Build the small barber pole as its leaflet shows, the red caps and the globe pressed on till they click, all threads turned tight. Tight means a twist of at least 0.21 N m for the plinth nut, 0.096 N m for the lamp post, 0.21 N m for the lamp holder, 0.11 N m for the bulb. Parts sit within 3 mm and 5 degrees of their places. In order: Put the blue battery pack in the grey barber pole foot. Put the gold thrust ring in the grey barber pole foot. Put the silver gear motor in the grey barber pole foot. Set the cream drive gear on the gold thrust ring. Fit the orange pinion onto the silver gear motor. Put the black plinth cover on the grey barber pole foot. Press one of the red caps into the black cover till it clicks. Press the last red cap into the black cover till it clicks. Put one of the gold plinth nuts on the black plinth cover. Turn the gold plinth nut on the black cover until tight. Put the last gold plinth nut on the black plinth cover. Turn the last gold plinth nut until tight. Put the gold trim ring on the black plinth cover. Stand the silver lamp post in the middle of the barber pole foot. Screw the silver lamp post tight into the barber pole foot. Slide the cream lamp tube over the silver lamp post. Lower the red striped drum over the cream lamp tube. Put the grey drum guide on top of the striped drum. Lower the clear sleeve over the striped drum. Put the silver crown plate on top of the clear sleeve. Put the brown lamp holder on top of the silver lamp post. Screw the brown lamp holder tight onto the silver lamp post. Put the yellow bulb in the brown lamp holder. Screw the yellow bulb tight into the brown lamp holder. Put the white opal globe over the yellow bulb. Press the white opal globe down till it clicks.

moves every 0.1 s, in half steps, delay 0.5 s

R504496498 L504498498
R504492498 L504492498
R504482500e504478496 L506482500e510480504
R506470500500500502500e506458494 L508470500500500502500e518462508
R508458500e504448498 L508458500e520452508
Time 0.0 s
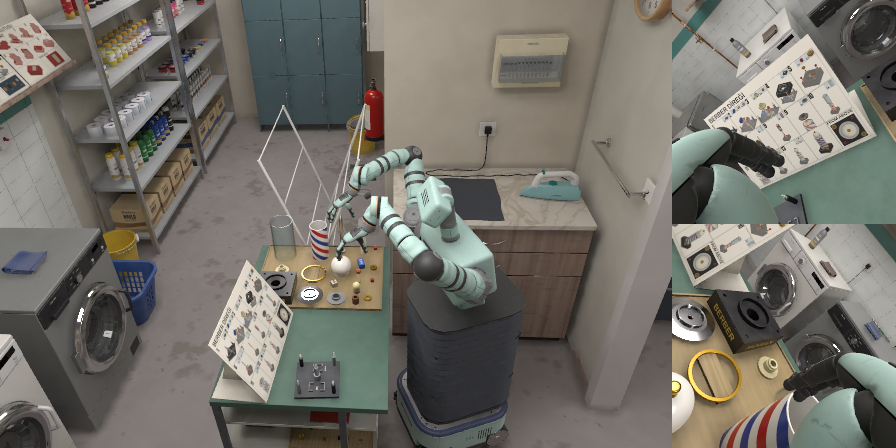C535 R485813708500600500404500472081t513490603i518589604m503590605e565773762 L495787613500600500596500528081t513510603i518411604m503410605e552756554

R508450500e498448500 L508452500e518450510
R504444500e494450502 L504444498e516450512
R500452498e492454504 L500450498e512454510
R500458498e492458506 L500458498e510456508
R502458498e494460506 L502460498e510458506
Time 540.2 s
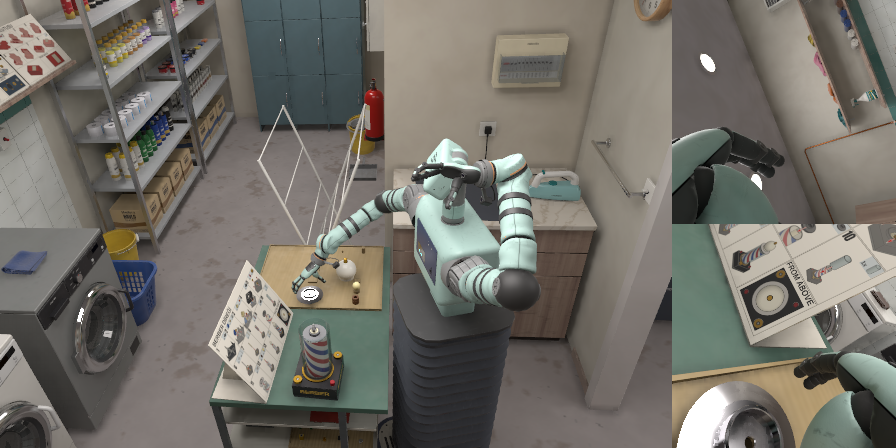C535 R450857650500600500410500457081t513475595i518603596m503603597e531785691 L542658502430521432569544443081t513510603i518411604m503410605e580691455

R500498498
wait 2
Rt500503501i500496502m501496502
R500500500t500508505i500490506m501491506
R500502500t500512507i500487508m500487508
R500502498t500511506i500489506m500488506
R502502498i500488505m500487503
Rt500506503i500488502m500488501
R500500498t500509502m500495500
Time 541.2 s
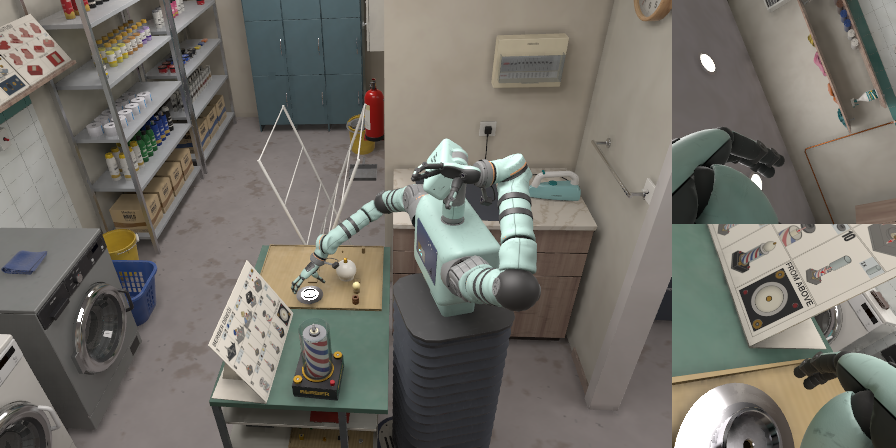C535 R449857650500600500410500457081t513476596i518602596m503603598e530785690 L542658502430521432569544443081t513510603i518411604m503410605e580691455

R500502498t500510502m500495500
R500502500t500507502i500496501m500497500
R500502500t500500501i499500500m500498500
Rt500502500m500499500
R502500500t500501499i500501499
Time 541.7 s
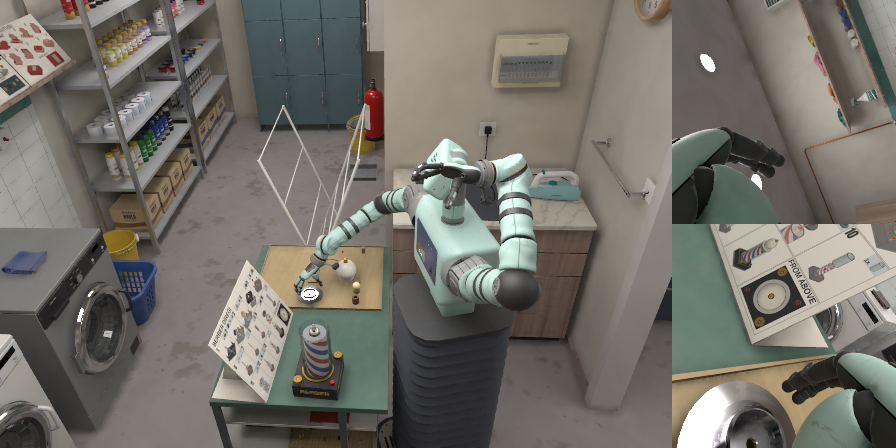C535 R449858650500600500410500457081t513489603i518584605m503584605e530785690 L542658502430521432569544443081t513510603i518411604m503410605e580691455

R502502500i500501500
R500504500t500503501i500497501m500498500
R500512500t500501500i500501500m499500500
R500518498m500501500
R500512498i500501499m500501500
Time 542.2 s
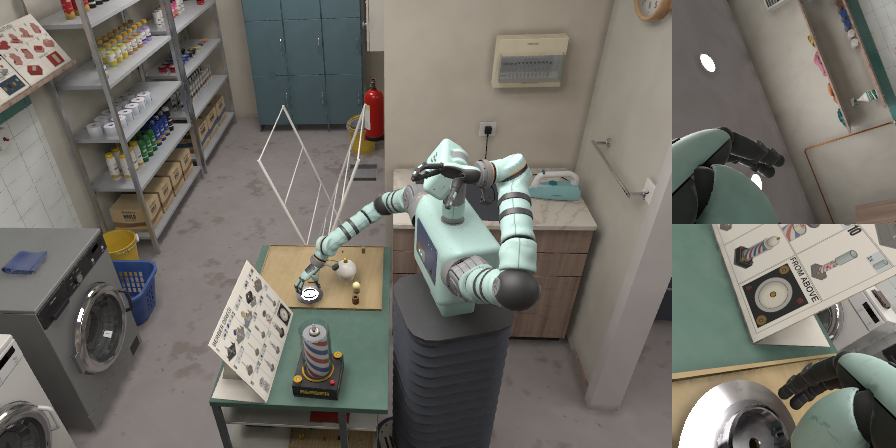C535 R449860650500600500410500457070t513497605i517579606m504580605e530786689 L542658502430521432569544443081t513510603i518411604m503410605e580691455

hold
hold
hold
Rt500502500i500496500m500497500
Rt500504500i500493501m500495500
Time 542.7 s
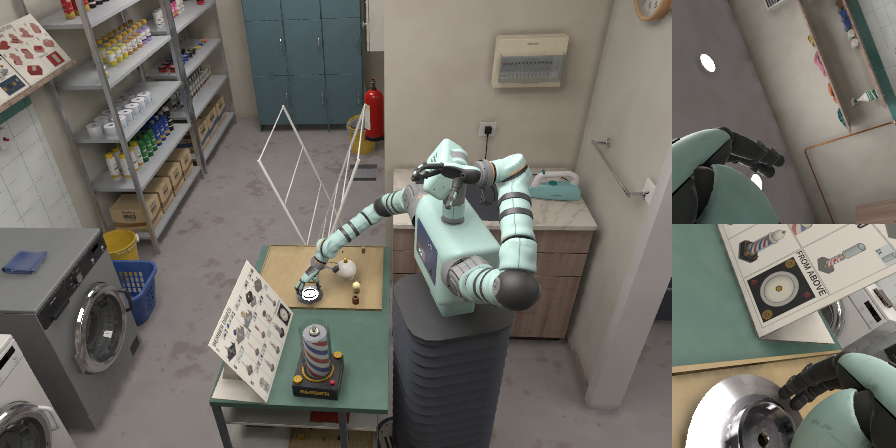C535 R449863650500600500410500457067t513500605i518579605m503579605e530788688 L542658502430521432569544443081t513510603i518411604m503410605e580691455

Rm500495500
Rt500504500i500494500m500495500
Rt500504500m500495500
Rt500504500i500497500m500495500
Rt500504500i500501500m500495500
Rt500499500m500495500
Rt500502500i500498500m500499500
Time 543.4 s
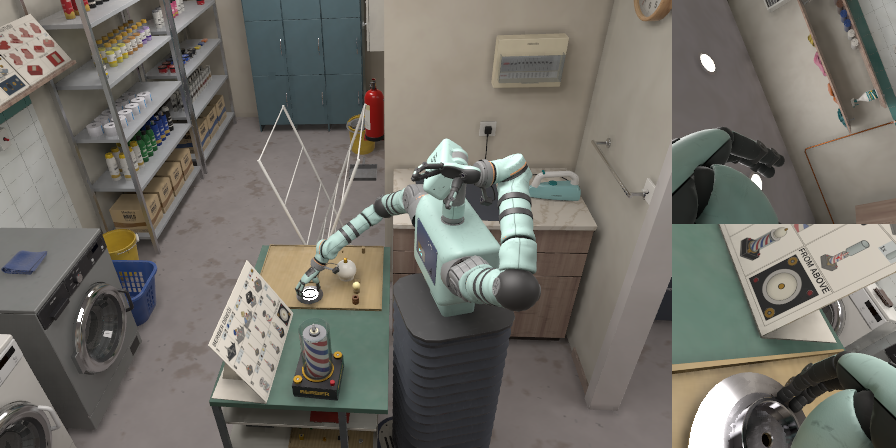C535 R449864650500600500410500457060t513503605i517573606m503576605e530788688 L542658502430521432569544443081t513510603i518411604m503410605e580691455

Rt500510500i500492500m500497500
Rt501519498i500488499m500496499
Rt501521498i500488499m500494499
R500496500t501521497i500487498m500493498
R502486498m501492498
R502472491
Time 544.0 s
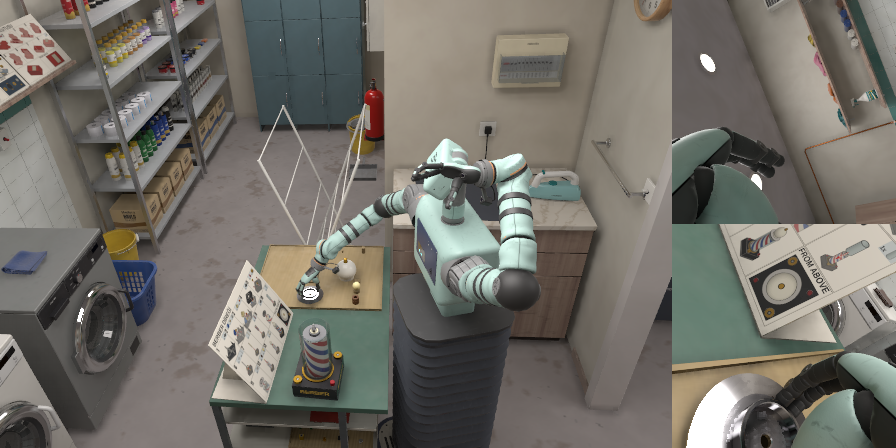C535 R449864650500600500410500457053t513505605i517571605m503570605e530788688 L542658502430521432569544443081t513510603i518411604m503410605e580691455

R504456469
R507442445
R508430431
R511426424
R510424422
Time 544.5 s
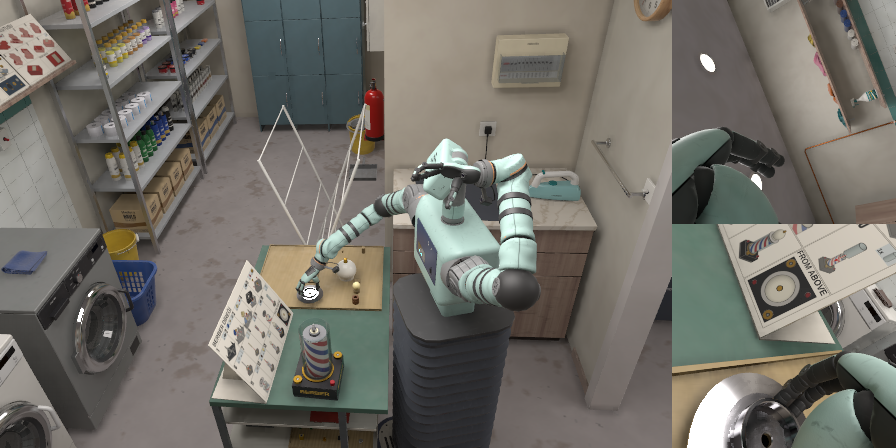C535 R449862650500600500410500457049t513507605i518568605m503569605e530788688 L542658503430521432569544443081t513510603i518411604m503410605e580691455

R508424423
R508424423
R508424423498500498500
R510426422
R510426420
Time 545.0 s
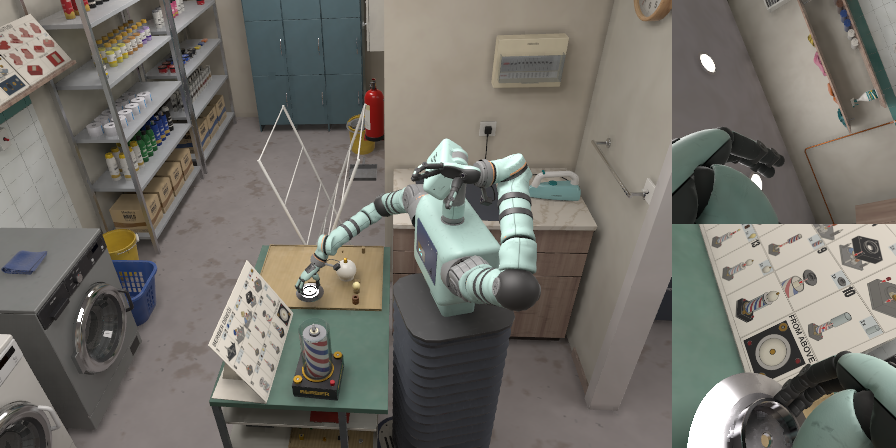C535 R452845633500600500409500458049t513507604i519568605m504569605e529787689 L542658502430521432569544443081t513510603i518411604m503410605e580691455

R511428418
R511430416
R511432416e438500437
R511434416
R511436414
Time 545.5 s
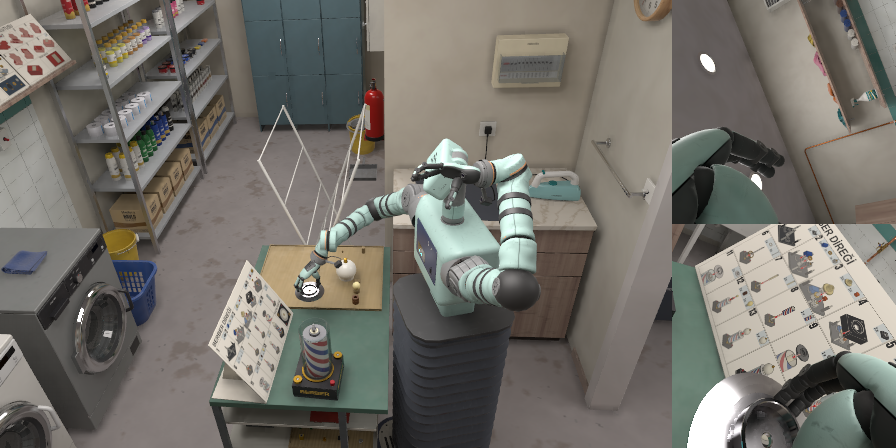C535 R454825612500600500409500458049t513507604i519568605m504569605e520788683 L542658502430521432569544443081t513510603i518411604m503410605e580691455

R510436412
R512440412
R514442411
R514442409
R514444409e460464406
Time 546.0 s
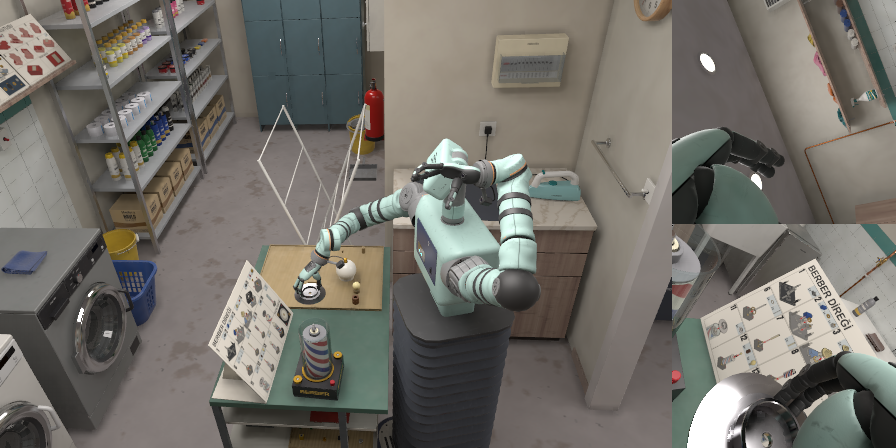C535 R457807589500600500409500458049t513507604i519568605m504569605e503787668 L542658502430521432569544443081t513510603i518411604m503410605e580691455

R513448407e470466404
R514462411t502520498i498487498m500493499
R512502430
R509540453
R504544479
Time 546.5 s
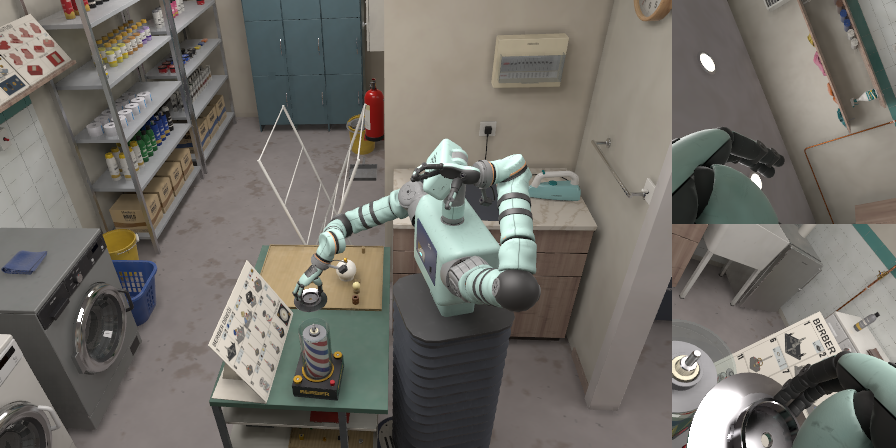C535 R459792564500600500409500458049t513507604i519568605m504569605e487779645 L541658502430521432569544443081t513510603i518411604m503410605e580691455

R502532500
R503516505
hold
hold
hold
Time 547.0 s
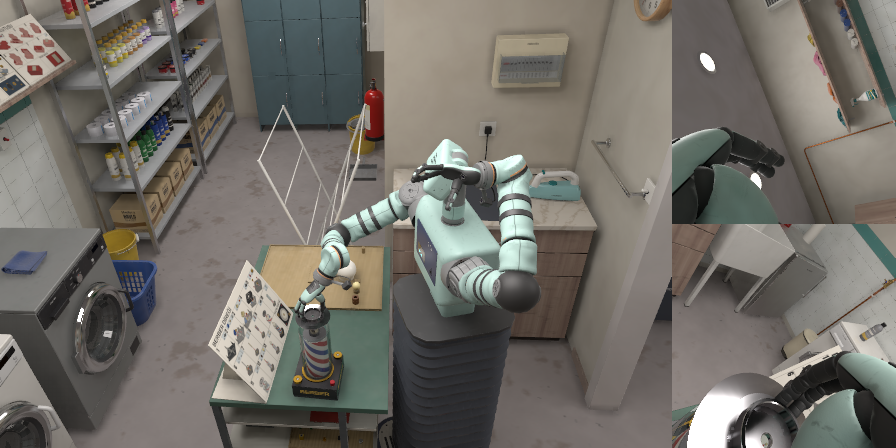C535 R462792544501600500409501458049t514507605i517568605m503569605e483775624 L542659501430521432569544443081t513510603i518411604m503410605e580691454

hold
Rt500521497
R503496505
R504496507
hold
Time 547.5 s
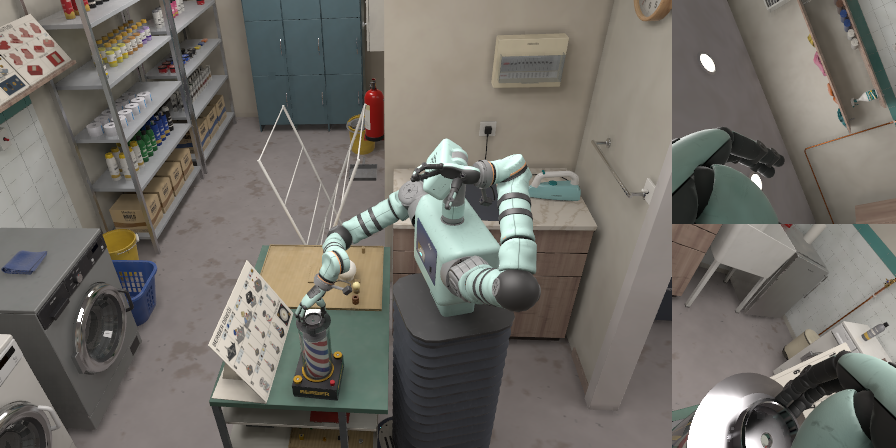C535 R462795544500600500409500458049t514507605i517568605m503569605e484778624 L541658502430521432569544443081t513510603i518411604m503410605e580691454

hold
hold
R500498502
R500500500502500502500t499520498m501493499
R500502500504500501500
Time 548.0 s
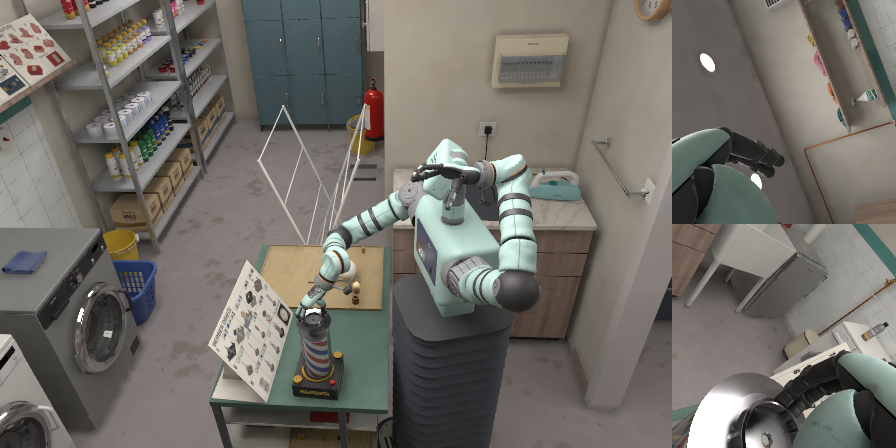C535 R462795544500600499409500458049t514507604i517568605m503569605e485778625 L541659502430521432569544443081t513510603i518411604m503410605e580691454

R500504500504500499500
R502504502
R502506502
R503506504
R503506504
R503506504
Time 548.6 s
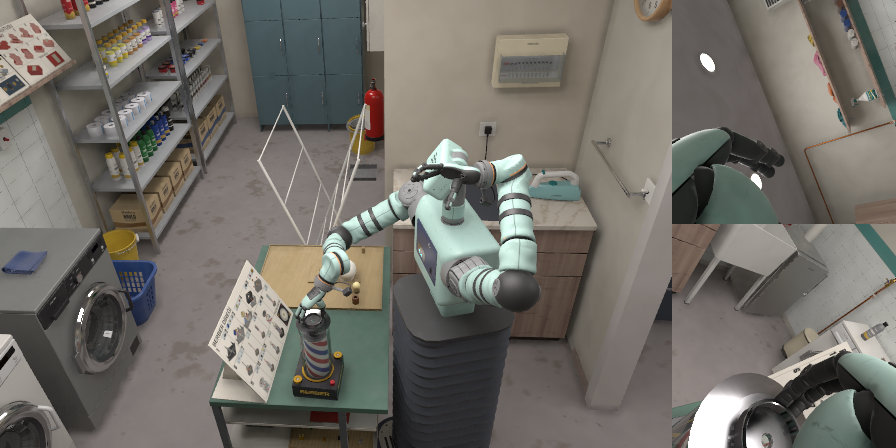C535 R462796544500600502409501458049t513507604i517568605m503569605e485778624 L541659502430521432569544443081t513510603i518411604m503410605e580691454

R502506502
R500506502
R501506504
R503506504
R502506502
